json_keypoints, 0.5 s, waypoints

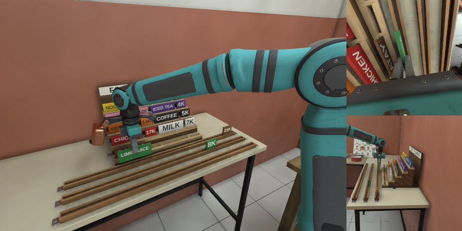R 468 525 61, -1 -1 -100, -96 -29 1, 7. Base. Camera -137 458 463, 91 -15 -40, -17 -99 -2
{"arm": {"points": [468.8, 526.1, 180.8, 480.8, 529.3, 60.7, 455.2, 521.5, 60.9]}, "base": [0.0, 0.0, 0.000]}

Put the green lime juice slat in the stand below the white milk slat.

{"arm": {"points": [558.0, 374.0, 195.6, 567.4, 376.5, 75.6, 548.2, 370.7, 75.7]}, "base": [-0.1, -0.2, 0.000]}
